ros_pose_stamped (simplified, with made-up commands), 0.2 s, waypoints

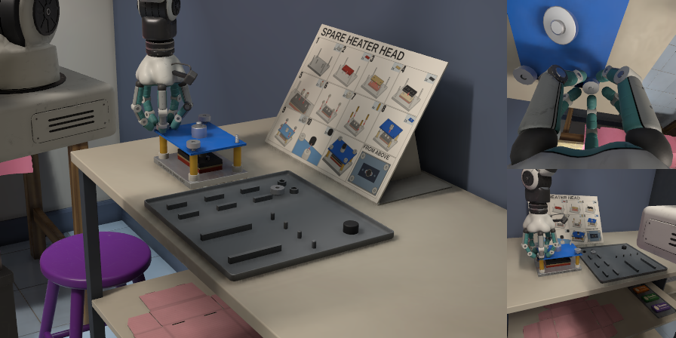R 522 282 94, 0 1 -100, -62 79 0, 36, tips 0 -26 147, 24 -8 147, 15 21 147, -15 21 147, -25 -8 146. Base. Camera -484 -1125 645, 63 69 -36, 74 -67 1
pose: {position: {x: 0.5224, y: 0.2822, z: 0.0936}, orientation: {x: -0.327, y: 0.945, z: 0.003, w: 0.001}}
gripper: {position: 0.0365}
thumb: {thumb_x: 0.0000, thumb_y: -0.0263, thumb_z: 0.1469}
index: {index_x: 0.0245, index_y: -0.0079, index_z: 0.1467}
middle: {middle_x: 0.0155, middle_y: 0.0215, middle_z: 0.1468}
ring: {ring_x: -0.0150, ring_y: 0.0212, ring_z: 0.1468}
little: {little_x: -0.0252, little_y: -0.0075, little_z: 0.1464}
base: {forward: 0.0000, left: 0.0000, turn_left: 0.000}

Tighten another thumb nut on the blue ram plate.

pose: {position: {x: 0.5221, y: 0.2811, z: 0.1048}, orientation: {x: -0.338, y: 0.941, z: 0.002, w: 0.000}}
gripper: {position: 0.0364}
thumb: {thumb_x: 0.0000, thumb_y: -0.0260, thumb_z: 0.1460}
index: {index_x: 0.0248, index_y: -0.0087, index_z: 0.1464}
middle: {middle_x: 0.0161, middle_y: 0.0215, middle_z: 0.1465}
ring: {ring_x: -0.0144, ring_y: 0.0216, ring_z: 0.1461}
little: {little_x: -0.0251, little_y: -0.0075, little_z: 0.1465}
base: {forward: 0.0000, left: 0.0001, turn_left: 0.000}
